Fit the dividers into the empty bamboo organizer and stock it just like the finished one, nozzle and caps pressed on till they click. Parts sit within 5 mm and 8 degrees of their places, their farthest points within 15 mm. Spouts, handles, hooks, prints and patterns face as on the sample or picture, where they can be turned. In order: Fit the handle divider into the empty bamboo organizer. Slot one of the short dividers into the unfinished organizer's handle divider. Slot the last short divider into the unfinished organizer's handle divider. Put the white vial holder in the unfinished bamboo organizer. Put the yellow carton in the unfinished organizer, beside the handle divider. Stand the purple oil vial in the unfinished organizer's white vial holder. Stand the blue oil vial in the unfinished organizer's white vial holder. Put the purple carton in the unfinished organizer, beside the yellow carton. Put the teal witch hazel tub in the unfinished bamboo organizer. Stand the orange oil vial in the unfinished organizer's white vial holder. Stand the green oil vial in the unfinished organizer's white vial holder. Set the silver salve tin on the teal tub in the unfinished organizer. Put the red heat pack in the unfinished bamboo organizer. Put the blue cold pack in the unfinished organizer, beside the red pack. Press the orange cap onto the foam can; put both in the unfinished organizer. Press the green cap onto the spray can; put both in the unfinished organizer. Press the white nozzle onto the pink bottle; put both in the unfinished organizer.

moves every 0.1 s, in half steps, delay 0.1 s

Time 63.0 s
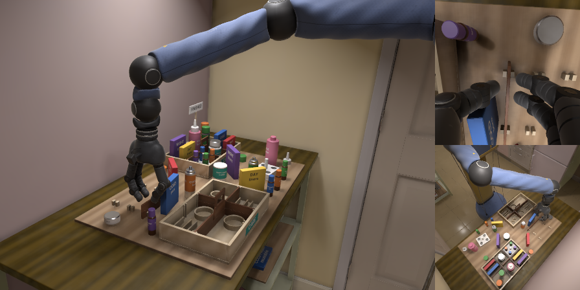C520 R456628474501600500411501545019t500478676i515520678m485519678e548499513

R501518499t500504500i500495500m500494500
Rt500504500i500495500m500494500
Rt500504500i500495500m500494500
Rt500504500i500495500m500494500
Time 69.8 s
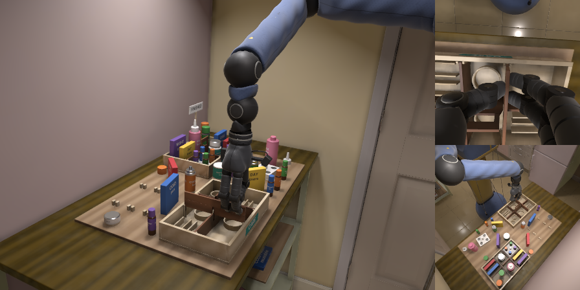C520 R519619451500600495455495411000t500488675i515509677m485509678e570480535

hold
hold
R504510496499500496500
R504520496497500494500
R506526497
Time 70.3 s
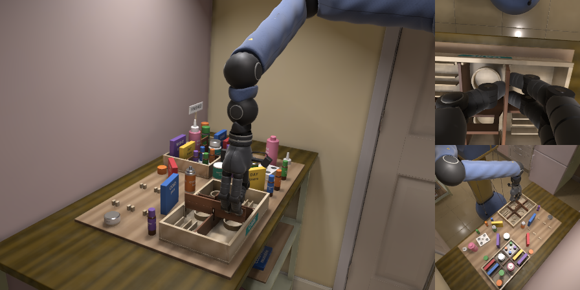C520 R519620451501600494455495411000t500488675i515509677m485509678e570481535

R506530497e496518499
R507530496e494518497
R507528496
R504526496
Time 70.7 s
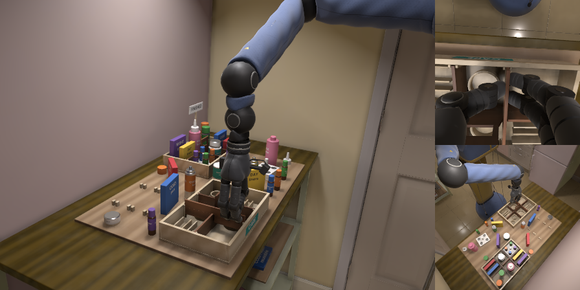C520 R519626451502600494455495411000t500488675i515509677m485509678e569485534

R504522496500500497500
hold
R506504497t500532481i500473485
hold
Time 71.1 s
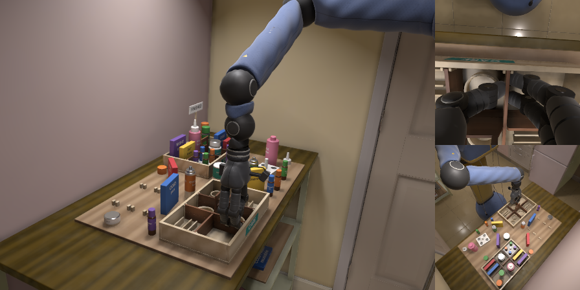C520 R520629451502600494456495411000t500488675i515509677m485509678e568487534

hold
Rt500517492i500486493m500484493
R503500497t500501500i500499500m500499500
Rt500499500i500501500m500501500
R504496496t500497500i500502500m500502500
R503482497t500497499i500503499m500503499
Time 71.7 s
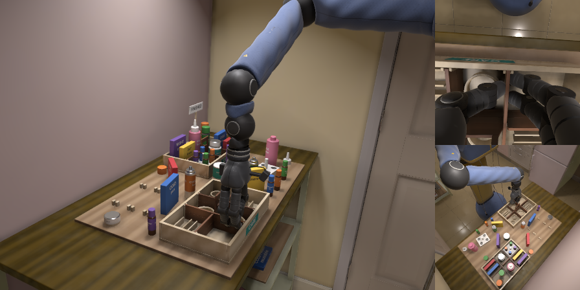C520 R520629451502600494456495411001t500487676i515511678m485511679e568487534

R501462499t500492500i500509499m500510499
R503436506t500491501i500510500m500511500
R510418519500502500500t500495501i500507500m500508500e534444520
R519420546500504500500t500498501i500503501e556442535
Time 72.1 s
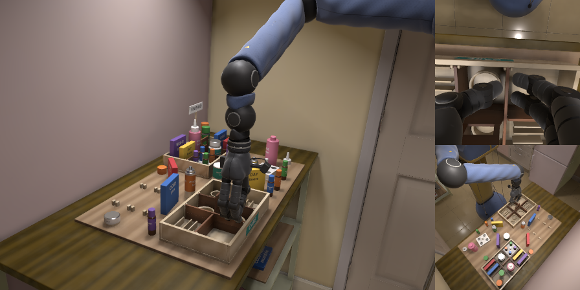C520 R520619452502600494455495411019t500478676i515519678m485520678e573479537

R527434571501506499500e576456549
R534454590501508499500e585472551
R537472595501510499500m500499500e588482551
R535482597501510499500e587492547
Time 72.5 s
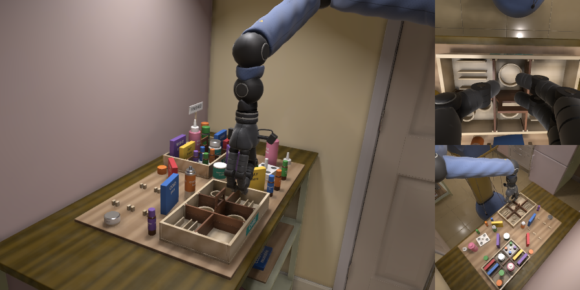C520 R527607469502600494451496413021t500478677i515521678m485522678e591471548

R534486598504510499500e586494543
R536492598504510499500e588500540
R536492598503510500500e591502537
R538492600503510500500e591502534
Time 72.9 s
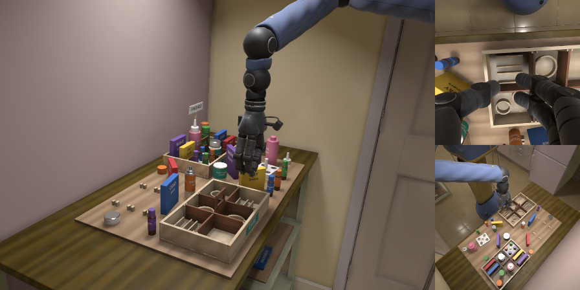C520 R534605492502600495444497417021t500478677i515521678m485521678e611470557

R538492600503508500500e584502527
R538494597504508499500
R536494598504510499500
R536494598503510500500e577506517
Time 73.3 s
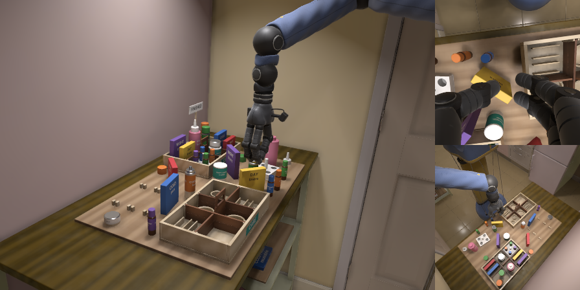C520 R541604511501600496439498421021t500478677i515521678m485521678e625470561

R536494598504510501500
R536496598504510501500
R536502598503510500500e575538514
R538512597504508499500e563540511
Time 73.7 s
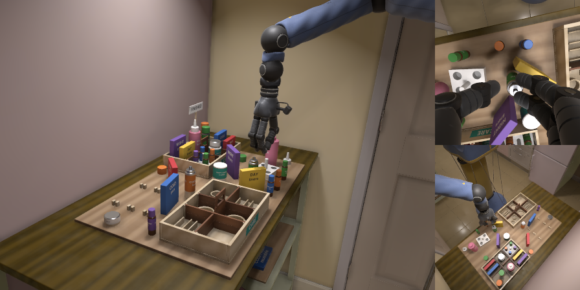C520 R549603534500600498433498426021t500478677i515521678m485521678e643472565

R537524593504508499500e545532506
R530542577503508500500e532528505
R523554558504506501500
R512550533e506532503
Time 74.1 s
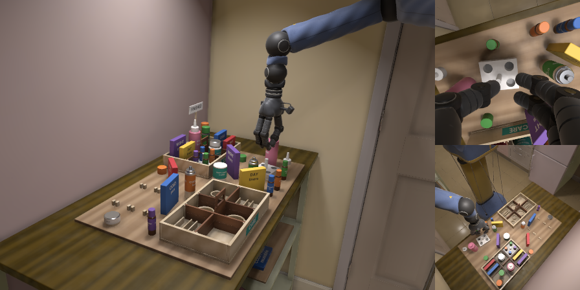C520 R557611556501600498428499430021t500478677i515521678m485521678e655481567

R505536511503502500500e503538503
R501516499
R501502496
hold
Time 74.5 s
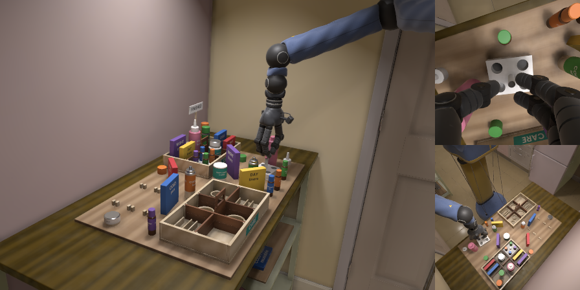C520 R558618560501600500427500431021t500478677i515521678m485521678e656485567

hold
R500514497t500505500i500495500m500496500
R499530499
R499534499t500505500i500494500m500496500
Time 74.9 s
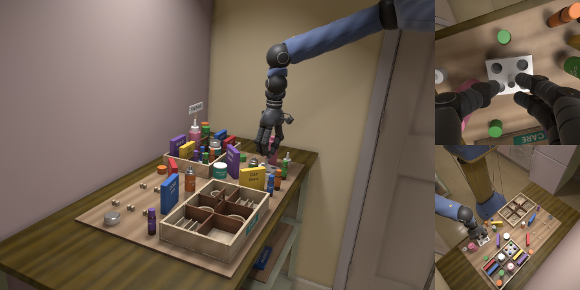C520 R558621559501600500427500431017t500480677i515519678m485519678e654487567

R500528497t500505500i500494500m500495500
R501516496t500505500i500494500
Rt500505500i500494500m500495500
Rt500505500i500494500m500501500
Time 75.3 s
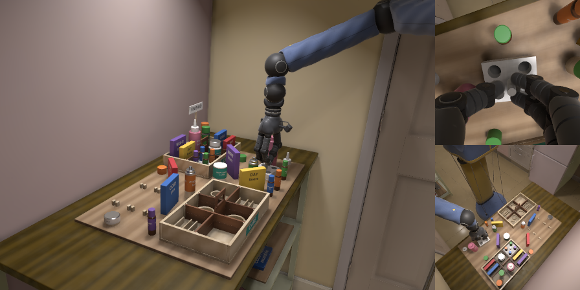C520 R558627560501600500427500431006t500485677i515513678m485515678e653489567

Rt500505500
Rt500502499i500498499m500498500
Rt500502498m500496499
Rt500503499i500498499m500494499
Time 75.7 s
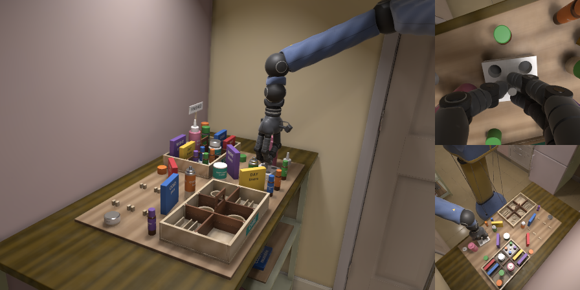C520 R558626560501600500427500431000t500489677i515508678m485515678e653489567

Rt500503499
hold
hold
R503492497
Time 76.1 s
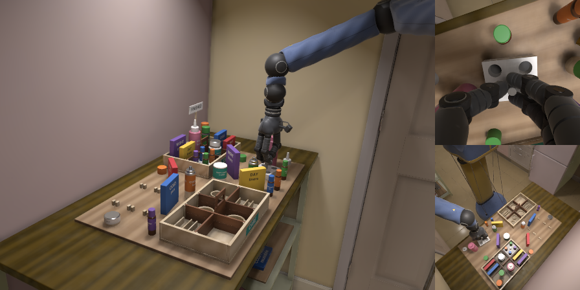C520 R558626560501600500427500431000t500490676i515507678m485512678e653489567

R501478496
R500456497
R500430494e513476499
R500408489e518468499
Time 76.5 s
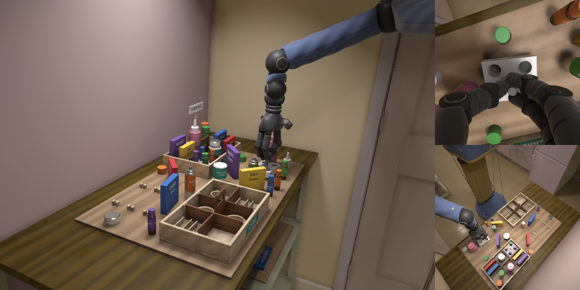C520 R558622560500600500427500431000t500490676i515507678m485512678e655487567

R493396479500500500500t500503499i500498499m500496499e511466497
R485396464
R476412443499498499500
R469432424499496499500
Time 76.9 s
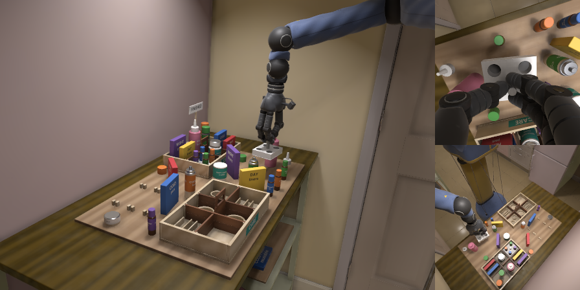C520 R557601555499600500427500431000t500490676i515507678m485512678e659480567

R463460407500496497500e446476496
R461482399501496499500e434482495
R459494395500496500500e429490493
R461498396497496500500e431494492
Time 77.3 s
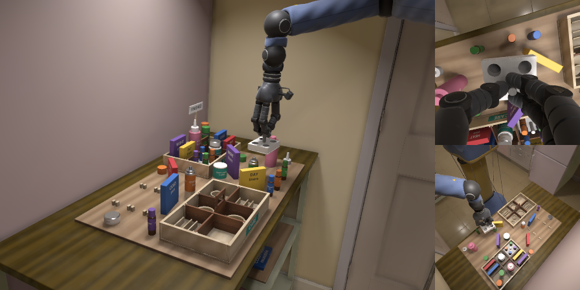C520 R548592534500600501430501429000t500490676i515506677m485512678e643474565

R461498396497496500500e424494487
R461498396499494501500e420494483
R461498396
R461500396500496500500
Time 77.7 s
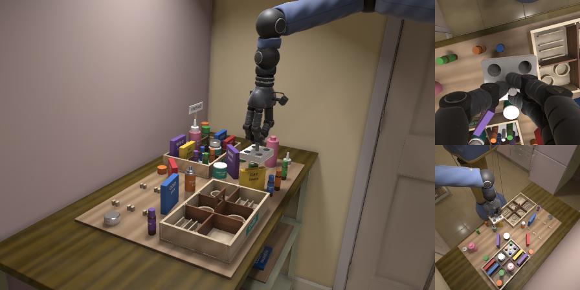C520 R540592515500600500432500427000t500490676i515506677m485512678e630472562

R461500396500496500500
R459498395499496501500e411500469
R461498396499496501500e413496465
R461498396499496501500e410494459
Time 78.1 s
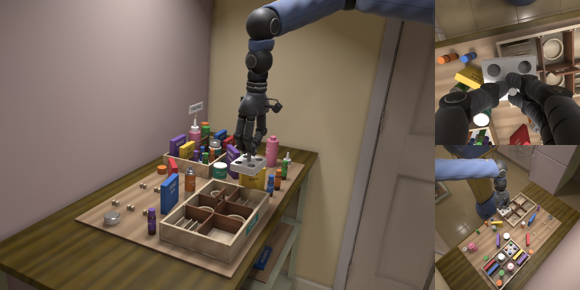C520 R531593492500600501434501425000t500490676i515506677m485512678e609471556

R461500396497496500500e408470447
R459498397499494501500e408470442
R461498396e413492445
R461502396500496500500e415502443
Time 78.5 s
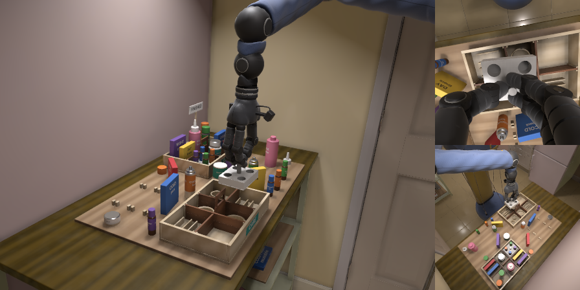C520 R522593470500600501437501422000t500490676i515506677m485512678e587466544

R462514400499496499500m500497499e416512439
R465526406499496501500
R473548426499496501500
R482564450t500504498m500496498
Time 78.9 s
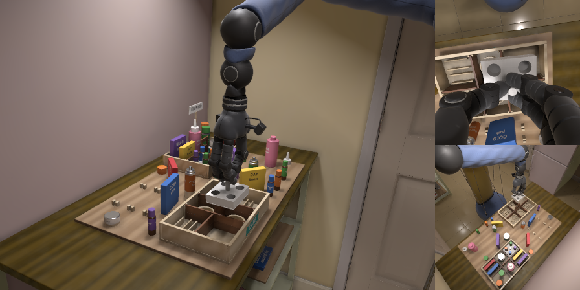C520 R512598446500600500439501420000t500490676i515506677m485512678e564470528

R493558476
R499540493e492528497
R503518500t500503499
R503504497
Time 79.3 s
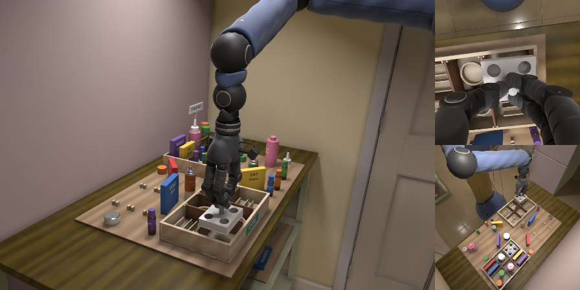C520 R511610442501600500440500420000t500491676i515506677m485512678e560477525

Rm500497499
Rt500502499
hold
R501498499499498501500
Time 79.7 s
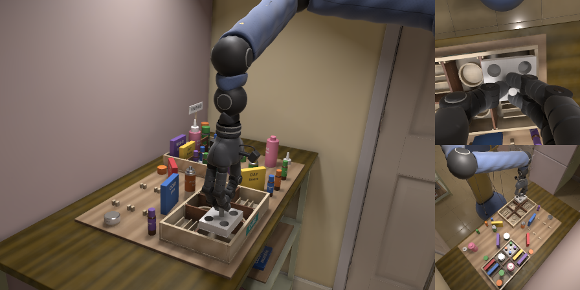C520 R511610441500600500440500420000t500490676i515506677m485512678e560477525

R503500500496496504500
R504502499496494504500
R504504499496494504500
R501508496
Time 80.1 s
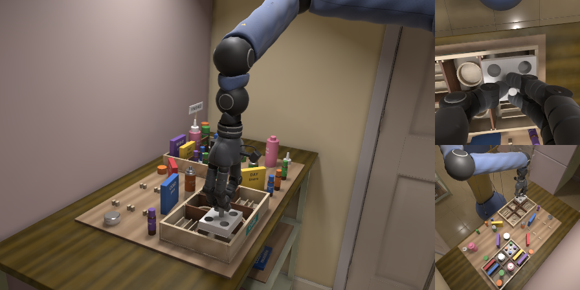C520 R511611442498600497442497419000t500490676i515506677m485512678e562478528

R501512496
R501522496
R501530499
R501538499
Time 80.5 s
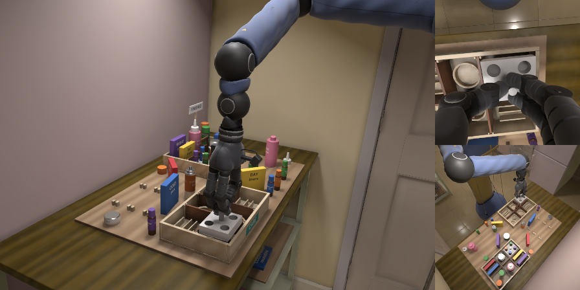C520 R511615441498600496443495418000t500490676i515506677m485512678e562483528

R501542499t500503499
R501536496e497524500
R500522497m500496499
R501508496
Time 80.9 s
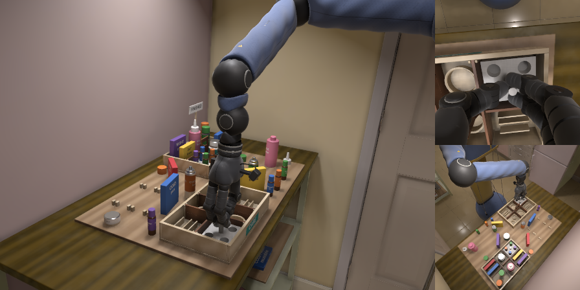C520 R511623442498600496443495418000t500490676i515506677m485512678e561487528

hold
hold
Rt500502499m500497499
hold
hold
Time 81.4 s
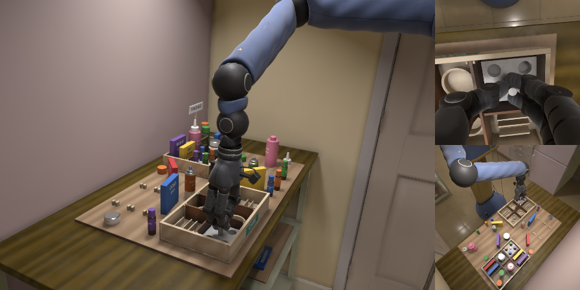C520 R511625441497600496443495418000t500490676i515506677m485511678e561488528

R501506499t500500499i500502500m500500499
R501514499t500490500i500512501m500508500
R501516499t500480501i500522501m500518500
R500512497t500477501i500523501m500520501
R500500497i500519500m500516500
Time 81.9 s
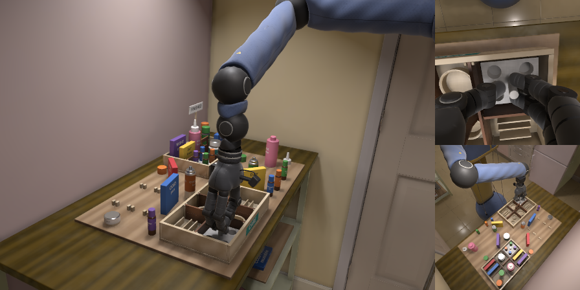C520 R511628442497600496443495418020t500478677i515519678m485521678e561491527

R500486497i500509500m500508500
R500464497
R501444499500498500500e510462507
R506426509500494500500e521446516
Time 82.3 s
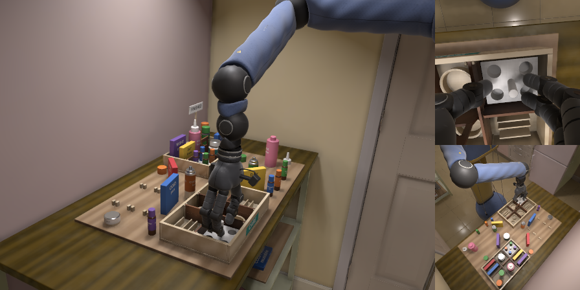C520 R511623442497600496443495418044t500466677i515532678m485533678e562486528

R509418524501490501500e532442522
R519432551501480499500
R527454577501472499500
R531476590501466499500e574476554
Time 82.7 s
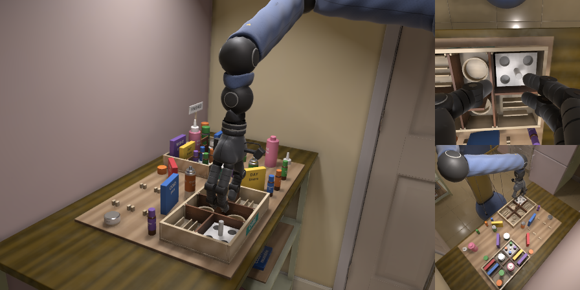C520 R514608450497600496454495412044t500466677i515532678m485533678e573475536

R531490592503464500500e573482549
R531498590503466500500e571488545
R532500588503466500500
R532500588503466497500
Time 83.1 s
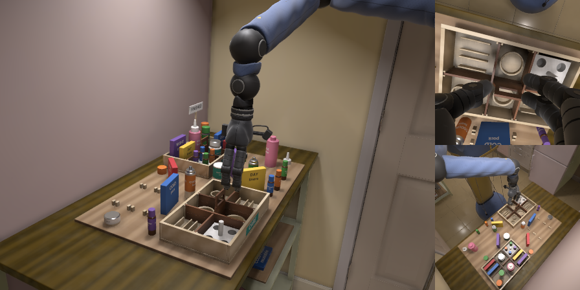C520 R521606471497600497479496402044t500466677i515532678m485533678e589471547

R532500591503466497500e567496535
R531498592503464500500e570492532
R531498590503464500500e574498534
R532502588504466499500e577528537
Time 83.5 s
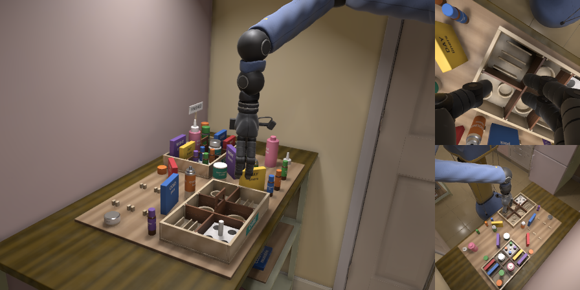C520 R527607489499600497502497400044t500466677i515532678m485533678e601470553

R531502590504466499500e573532532
R531508587504468499500e562518524
R527514574504470499500
R519520548503480500500e535528513
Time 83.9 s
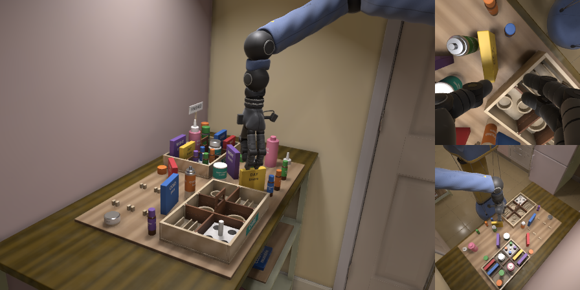C520 R534609512500600499531499405044t500466677i515532678m485533678e620474560

R511520526503490500500e525540512
R504512510e513530507
hold
R500496497500500500500
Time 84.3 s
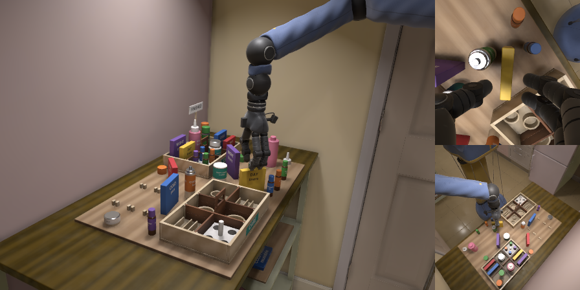C520 R536613518500600500538500407044t500466677i515532678m485533678e623479562

R501496496
hold
hold
hold
R500508497t500505500i500495500m500495500
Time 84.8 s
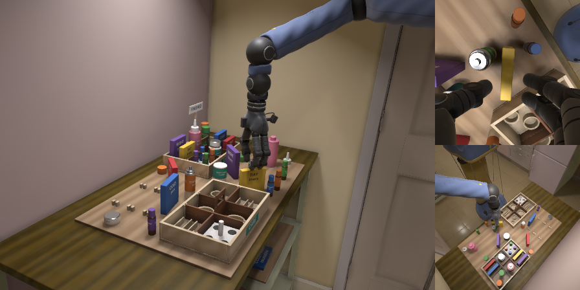C520 R536612518500600499538499407044t500466677i515532678m485533678e623479562

R499520499
R500528500t500505500i500495500m500495500
R501530499t500505500i500495500m500495500
R501526499t500505500i500495500m500495500
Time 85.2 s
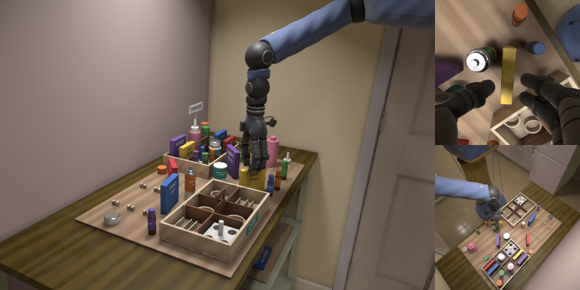C520 R536618518501600499538499407034t500471677i515527678m485528678e622483562

R503520497t500505500i500495500m500495500
R501508496t500505500i500495500m500495500
Rt500505500i500495500m500495500
Rt500505500i500495500m500495500
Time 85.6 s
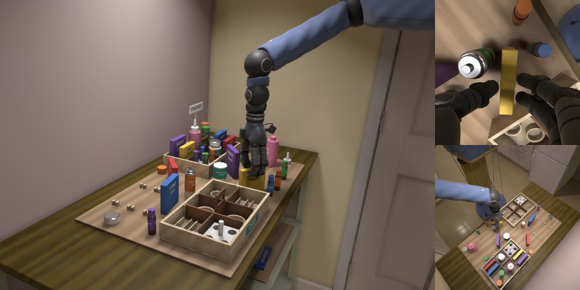C520 R536622518500600499538499407022t500477677i515521678m485522678e621484562

Rt500505500i500495500m500495500
Rt500501500i500499500m500495500
Rt500503499i500498499m500498499
R501494499t500505498i500497499m500497499
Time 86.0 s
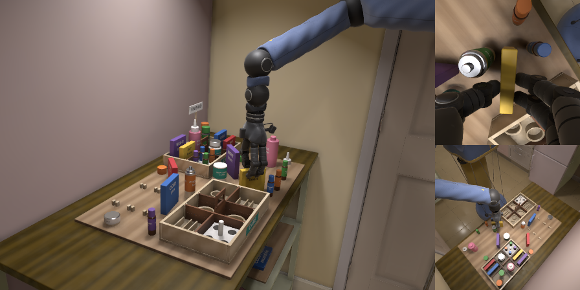C520 R536621518500600499538499407017t500479677i515519678m485519679e621484562

R500480497m500498499
R500460497t500506498i500496499m500496499
R500434494e511466500
R499412490500498500500e513458499
